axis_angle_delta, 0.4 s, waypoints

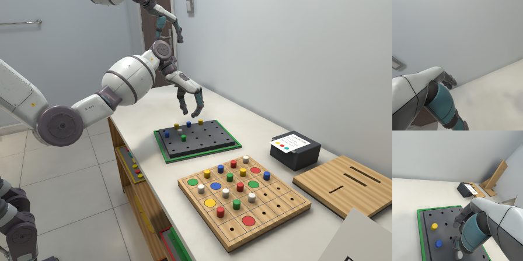R 738 -336 111, 0 0 -100, 39 -92 0, 21, tips 21 37 153, 34 79 155, 9 79 155. L 878 -2 339, 0 0 -100, -100 0 0, 119, tips 22 14 152, 30 -130 154, 6 -130 154. Camera 174 -1078 512, 55 69 -47, 77 -64 -3

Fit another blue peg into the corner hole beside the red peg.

right position: 1.2 3.4 -2.8; rotation: 0.27 -0.62 0.74 0.4; gripper: 2.1; thumb: 0.0 0.1 0.0; index: 0.0 0.0 -0.1; middle: 0.0 0.0 0.0
left position: 0.0 0.0 0.1; rotation: -0.19 -0.97 -0.15 0.1
